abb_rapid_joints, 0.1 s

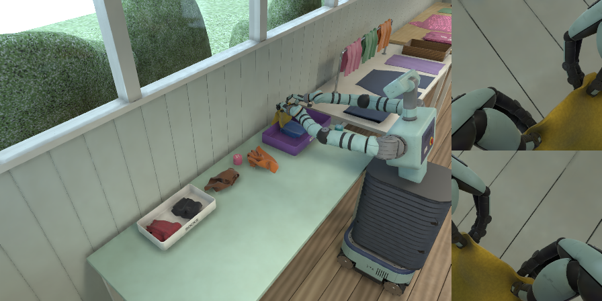R joints 88 29 -52 50 38 -30 60, 824 -60 159, 55 31 -78, 80 8 60, 5, tips 16 34 103, 18 52 105, 3 52 105. L joints 93 27 -63 45 36 -27 70, 827 35 158, 55 -30 -78, -80 8 -60, 6, tips 14 -34 102, 17 -52 105, 4 -54 105. Torso joints 158. Base. Camera -180 1707 1267, 54 -60 -59, -76 -64 -5
T_ROB_R: MoveAbsJ [87.6,29.3,-52.4,49.5,38.0,-29.7,59.8], vmax, fine, tool0;
T_ROB_R: g_MoveTo 4.6;
T_ROB_R: Set_thumb [15.9,34.4,102.8];
T_ROB_R: Set_index [18.3,51.6,105.3];
T_ROB_R: Set_middle [3.4,51.7,105.0];
T_ROB_L: MoveAbsJ [92.8,27.2,-63.1,45.0,36.5,-27.3,69.8], vmax, fine, tool0;
T_ROB_L: g_MoveTo 6.0;
T_ROB_L: Set_thumb [13.9,-34.2,102.5];
T_ROB_L: Set_index [17.5,-51.6,104.8];
T_ROB_L: Set_middle [3.9,-54.0,105.3];
Set_torso [158.4];
Set_base [0.0,0.0,0.0];

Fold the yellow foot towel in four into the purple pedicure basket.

T_ROB_R: MoveAbsJ [85.5,30.5,-51.4,53.9,37.0,-32.6,62.0], vmax, fine, tool0;
T_ROB_R: g_MoveTo 0.0;
T_ROB_R: Set_thumb [14.4,47.2,97.7];
T_ROB_R: Set_index [17.3,39.5,100.9];
T_ROB_R: Set_middle [3.7,45.9,102.6];
T_ROB_L: MoveAbsJ [90.9,28.7,-62.0,49.9,35.2,-30.6,72.3], vmax, fine, tool0;
T_ROB_L: g_MoveTo 0.0;
T_ROB_L: Set_thumb [14.9,-46.4,97.5];
T_ROB_L: Set_index [17.1,-40.8,100.7];
T_ROB_L: Set_middle [4.0,-47.7,102.8];
Set_base [0.1,-0.1,0.0];
